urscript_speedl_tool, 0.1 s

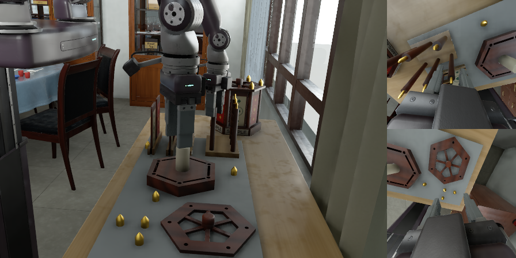R -18 237 649, 1 100 0, 37 0 -93, 58. L 81 313 1094, -1 100 0, -55 -1 -83, 40. Base. Camera 471, 1 32 95, 100 -4 0

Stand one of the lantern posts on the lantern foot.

speedl(in_tool([0.000, 0.000, 0.000, 0.00, 0.00, 0.00]), a=5) # right
rq_move(98) # right
speedl(in_tool([0.002, 0.002, 0.009, 0.00, 0.00, 0.00]), a=5) # left
rq_move(145) # left
set_base([0.000, 0.000, 0.00])
